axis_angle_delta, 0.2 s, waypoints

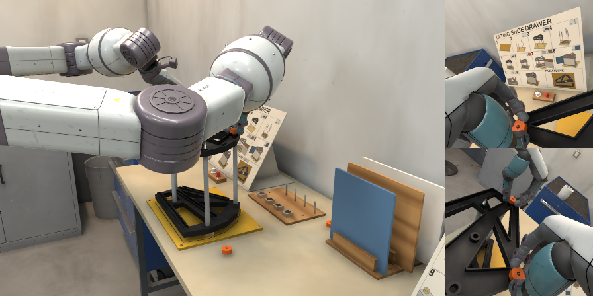R 810 -20 275, 0 0 -100, -22 98 0, 14, tips 21 41 153, 34 77 154, 8 74 154. L 679 158 275, 0 0 -100, -72 -70 0, 13, tips 22 -41 152, 34 -74 154, 8 -75 154. Base. Camera 330 -981 547, 40 87 -30, 91 -42 -1

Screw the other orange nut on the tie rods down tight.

right position: -0.2 0.0 0.0; rotation: 0.00 0.00 -1.00 13.2; gripper: 0.0; thumb: 0.3 2.6 -1.0; index: -0.2 -1.2 -0.4; middle: 0.0 -0.9 -0.4
left position: 0.0 0.0 0.0; rotation: 0.00 0.00 -1.00 13.2; gripper: 0.0; thumb: 0.3 -2.9 -1.2; index: -0.3 1.6 -0.6; middle: 0.0 1.4 -0.7
